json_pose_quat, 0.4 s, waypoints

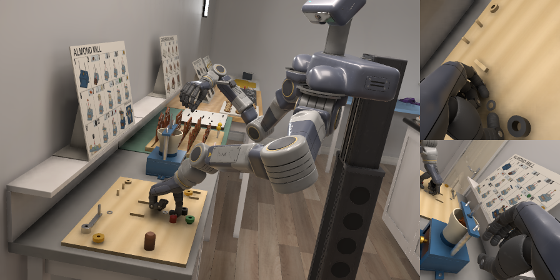R 471 -282 217, 22 48 -85, 31 79 53, 20, tips 15 30 124, 21 64 125, 4 64 125, -12 65 122, -28 67 109. L 445 217 5, 0 0 -100, -94 35 0, 14, tips 17 -26 106, 17 -66 107, 6 -43 74, -10 -41 65, -22 -39 59. Base. Camera 272 1210 549, 7 -95 -29, -99 -11 13
{"right": {"position": [0.471, -0.282, 0.217], "rotation": [0.065, 0.181, 0.945, 0.266], "gripper": 0.020, "thumb": [0.015, 0.030, 0.124], "index": [0.021, 0.064, 0.125], "middle": [0.004, 0.064, 0.125], "ring": [-0.012, 0.065, 0.122], "little": [-0.028, 0.067, 0.109]}, "left": {"position": [0.445, 0.217, 0.005], "rotation": [0.000, -0.572, 0.820, 0.001], "gripper": 0.014, "thumb": [0.017, -0.026, 0.106], "index": [0.017, -0.066, 0.107], "middle": [0.006, -0.043, 0.074], "ring": [-0.010, -0.041, 0.065], "little": [-0.022, -0.039, 0.059]}, "base": [0.000, 0.000, 0.000]}

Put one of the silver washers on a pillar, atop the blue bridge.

{"right": {"thumb": [0.015, 0.029, 0.124], "middle": [0.004, 0.065, 0.125], "little": [-0.027, 0.068, 0.110]}, "left": {"position": [0.446, 0.217, 0.004], "gripper": 0.007, "thumb": [0.017, -0.031, 0.106], "index": [0.018, -0.060, 0.108], "middle": [0.006, -0.044, 0.074], "ring": [-0.009, -0.040, 0.065], "little": [-0.021, -0.039, 0.058]}}
